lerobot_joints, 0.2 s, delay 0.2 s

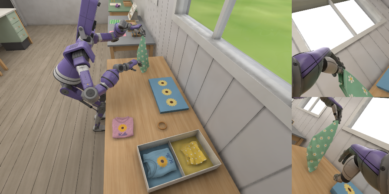R joints 48 60 -19 134 42 -36 26, 510 -137 166, 52 36 -77, 64 44 64, 43, tips 15 17 124, 21 76 125, 4 76 125, -13 77 122. L joints 99 42 -38 119 41 -62 38, 600 85 362, 64 -31 -71, -64 30 -71, 0, tips 18 -44 126, 24 -53 126, 6 -47 126, -12 -47 122. Torso joints 352. Base. Camera 390 -1202 841, 14 70 -70, 99 -16 4
{"right_j1.pos": 48.1, "right_j2.pos": 60.4, "right_j3.pos": -19.3, "right_j4.pos": 134.3, "right_j5.pos": 42.2, "right_j6.pos": -35.6, "right_j7.pos": 25.7, "right_grip.pos": 45, "right_thumb_x.pos": 14.9, "right_thumb_y.pos": 17.4, "right_thumb_z.pos": 124.4, "right_index_x.pos": 21.1, "right_index_y.pos": 75.7, "right_index_z.pos": 124.9, "right_middle_x.pos": 3.6, "right_middle_y.pos": 75.8, "right_middle_z.pos": 125.0, "right_ring_x.pos": -12.7, "right_ring_y.pos": 76.8, "right_ring_z.pos": 121.5, "left_j1.pos": 99.3, "left_j2.pos": 42.4, "left_j3.pos": -38.4, "left_j4.pos": 119.3, "left_j5.pos": 40.6, "left_j6.pos": -62.5, "left_j7.pos": 38.0, "left_grip.pos": 0, "left_thumb_x.pos": 17.5, "left_thumb_y.pos": -43.6, "left_thumb_z.pos": 125.5, "left_index_x.pos": 24.4, "left_index_y.pos": -53.5, "left_index_z.pos": 126.4, "left_middle_x.pos": 5.6, "left_middle_y.pos": -47.3, "left_middle_z.pos": 126.1, "left_ring_x.pos": -12.4, "left_ring_y.pos": -47.1, "left_ring_z.pos": 121.7, "t1.pos": 351.8, "forward.pos": 0.0, "left.pos": 0.0, "turn_left.pos": 0.0}

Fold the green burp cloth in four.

{"right_j1.pos": 48.0, "right_j2.pos": 60.5, "right_j3.pos": -19.3, "right_j4.pos": 134.3, "right_j5.pos": 42.2, "right_j6.pos": -35.6, "right_j7.pos": 25.7, "right_grip.pos": 46, "right_thumb_x.pos": 15.1, "right_thumb_y.pos": 16.9, "right_thumb_z.pos": 124.4, "right_index_x.pos": 21.1, "right_index_y.pos": 75.8, "right_index_z.pos": 124.9, "right_middle_x.pos": 3.6, "right_middle_y.pos": 75.9, "right_middle_z.pos": 125.0, "right_ring_x.pos": -12.6, "right_ring_y.pos": 76.8, "right_ring_z.pos": 121.5, "left_j1.pos": 101.3, "left_j2.pos": 40.3, "left_j3.pos": -39.3, "left_j4.pos": 119.6, "left_j5.pos": 37.8, "left_j6.pos": -69.2, "left_j7.pos": 41.9, "left_grip.pos": 1, "left_thumb_x.pos": 19.4, "left_thumb_y.pos": -79.4, "left_thumb_z.pos": 108.0, "left_index_x.pos": 18.9, "left_index_y.pos": -33.7, "left_index_z.pos": 117.2, "left_middle_x.pos": 5.1, "left_middle_y.pos": -36.7, "left_middle_z.pos": 119.9, "left_ring_x.pos": -12.4, "left_ring_y.pos": -47.6, "left_ring_z.pos": 121.6, "t1.pos": 351.8, "forward.pos": 0.0, "left.pos": 0.0, "turn_left.pos": 0.0}
